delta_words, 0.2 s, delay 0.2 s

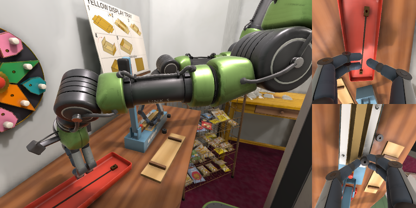R -13 296 594, 6 100 0, 100 -6 -5, 14, tips 0 -16 145, 12 15 146, -12 16 146. L -196 305 317, -5 100 4, -75 -7 65, 9, tips 0 14 129, 12 -13 131, -12 -13 131. Base. Camera 382, 1 35 94, 100 -2 0

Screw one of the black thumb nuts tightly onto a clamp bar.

R right 1 away 1 cw 50 close 14t500511496i500494498m500493498 L right 0 open 1t500501500i500500499m500501499
